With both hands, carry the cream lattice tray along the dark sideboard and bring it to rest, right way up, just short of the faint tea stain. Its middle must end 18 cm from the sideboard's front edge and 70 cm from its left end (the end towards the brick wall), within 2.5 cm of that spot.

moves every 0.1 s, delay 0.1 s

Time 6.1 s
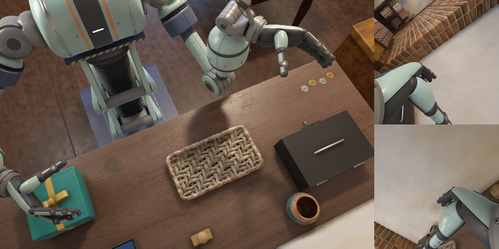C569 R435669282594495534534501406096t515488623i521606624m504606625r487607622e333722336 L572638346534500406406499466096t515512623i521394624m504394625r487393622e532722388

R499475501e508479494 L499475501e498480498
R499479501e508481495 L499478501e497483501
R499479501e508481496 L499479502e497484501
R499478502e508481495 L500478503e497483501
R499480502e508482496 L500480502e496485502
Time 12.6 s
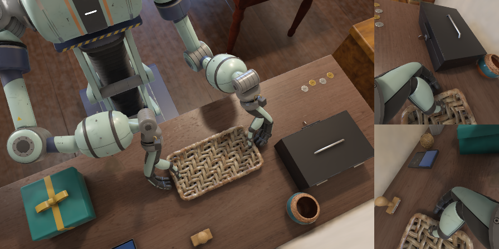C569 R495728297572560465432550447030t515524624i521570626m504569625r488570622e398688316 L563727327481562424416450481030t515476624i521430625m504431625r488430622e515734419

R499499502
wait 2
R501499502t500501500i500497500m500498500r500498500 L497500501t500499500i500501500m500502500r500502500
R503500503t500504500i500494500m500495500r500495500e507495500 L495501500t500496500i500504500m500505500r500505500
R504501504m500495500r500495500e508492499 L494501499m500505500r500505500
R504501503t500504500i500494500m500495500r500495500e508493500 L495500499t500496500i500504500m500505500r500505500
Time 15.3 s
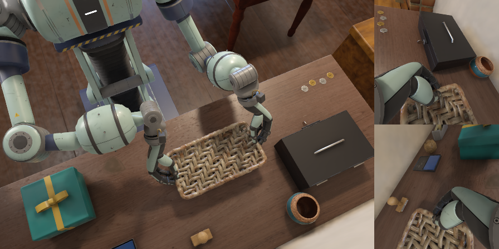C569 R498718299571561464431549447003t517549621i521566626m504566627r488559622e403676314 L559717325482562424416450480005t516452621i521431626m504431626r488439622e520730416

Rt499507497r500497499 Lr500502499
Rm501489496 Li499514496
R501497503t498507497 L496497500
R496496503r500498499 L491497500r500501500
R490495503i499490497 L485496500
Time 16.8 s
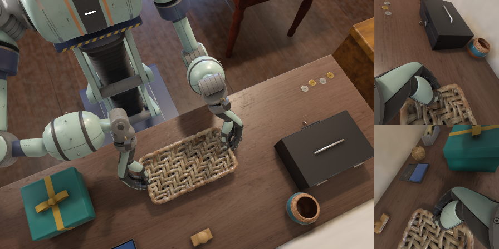C569 R476726295571561464431550447002t517548621i522564625m504566627r488558621e381679311 L537724322482562424416450480005t516452621i522432625m504432626r488440621e512734418

R502506503 L496506500
R502503503 L496503500
L497501500
R502501503 L497500499
hold
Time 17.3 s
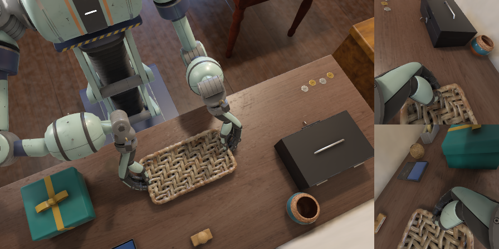C569 R475728295571560464431549447002t517548622i522564625m504565626r488558621e381681311 L537727322482562424415450480005t516452621i522432625m504432626r488440621e511736421

hold
Rt498504498i499496499m500495498r500499500 L497499499t500495498i499507499m500504499r500500499
R500501502t500501500i500500501m500500501r500501500 L498499500t499500500i500501500m500501500r500501500
R499500501t500499500i500501500m500501500 L500498501t500501500i500499500m500499500r500499500
R497500500r500501500 L502498502t500501500
R495499499t499499499i500501499m500501499r500501500 L505498503t500501500i500499500m500499500r500498500
R493498499t499499500i500502500m500502500r500502500 L507497504t500501500i500499500m500499500r500498500
R493496499t499496500i500505500m500505500r500505500 L507496504t500505500i500495500m500495500r500494500
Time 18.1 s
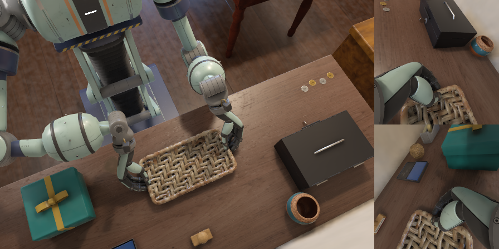C569 R474728295572560465432550447007t517544622i522565625m504567626r488559621e379681311 L539727323481562424416450481010t516455622i522430626m504430626r488438621e512736421

R494494499t498483502i500509501m500507500r500510500 L505494504t499517502i500492500m500492500r500490500
R496488500t498477501i499512500m500509499r500511500 L503488503t499524502i500490499m500490499r500488500
R497482502t499478501i499513500m500510499r500512500 L501482503499499500500t499524502i500489500m500490499r500488500
R497475505498501498500t499483501i499512500m500510499r500513500 L499475506497498499500t499519501i499489500m500490500r500489500
R495469508496503497500t500486501i500512500m500511500r500513500 L497469509495497499500t500516500i499489500m500489500r500489500e506494489
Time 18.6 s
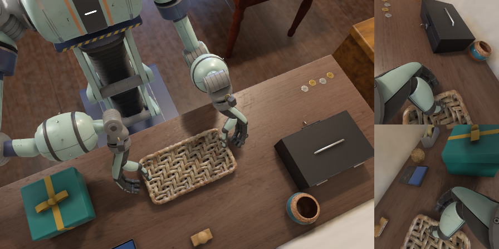C569 R472722294572560465432550447043t515521624i521580625m504579625r488573621e376678310 L541721324482561423416450480046t515479624i522417625m504418625r488424621e514734419

R491465512494504496500t500487501i500511500m500511500r500512500 L496466515494496499500t500514500i500489500m500489500r500489500
R488464516493505495500t500488500i500511500m500511500r500511500e500484497 L496466521493496498500t500511500i500492500m500491500r500490500
R487469517494504495500i500506500m500506500e500474496 L495470523493496498500i500496500m500495500
R488475516495503496500i500502500m500502500e500471496 L496477522494496499500i500500499m500499500
R490483513497503498500t500498500i500499500m500499500e500478497 L497484517495497499500i500502500m500502500
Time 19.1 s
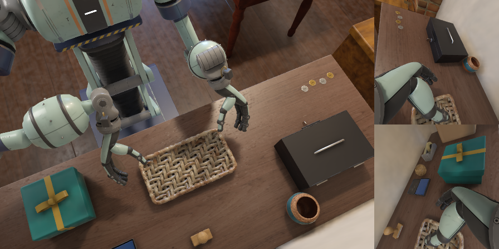C569 R466704301574549454432550446075t515504624i521595625m504593625r488590622e375669309 L539704333489552415416450480077t515496624i521404626m504405626r487409621e515733418

R493489510498502499500i500498500m500498500e502487499 L498490512i500502500m500503500
R497495506i500497500e502494500 L499495506i500502500m500503500
Ri500497500e500498500 L499498503499500500500i500503500m500503500
hold
hold
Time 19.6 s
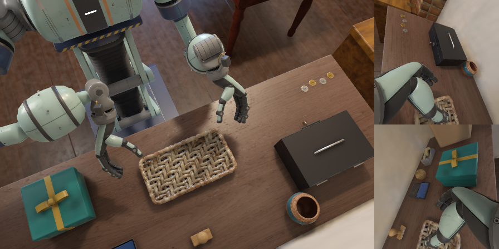C569 R464701304573547451432550446074t515503624i521592625m504591625r488591621e376661308 L538700337491548413416450480074t515497624i521408625m504409626r487409621e515734420

hold
hold
hold
hold
R499499502
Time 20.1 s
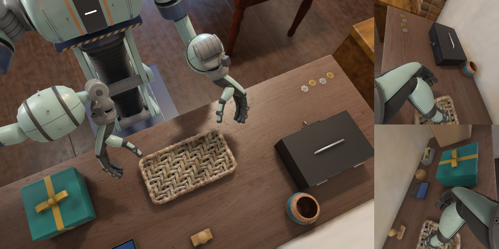C569 R464701304573547451432550446073t515503624i521591625m504591625r488591621e376661308 L538700337491548413416450481073t515497624i521409625m504409626r487409621e515734420

hold
hold
hold
hold
hold
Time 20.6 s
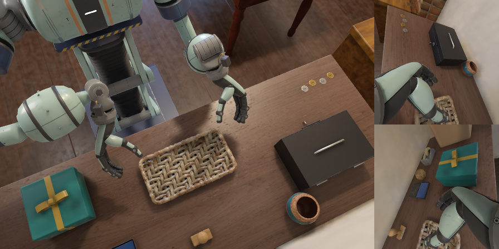C569 R464701304573547451432550446073t515503624i521591625m504591625r488591621e376661308 L538700337491548413416450481073t515497624i521409625m504409626r487409621e515734420

done
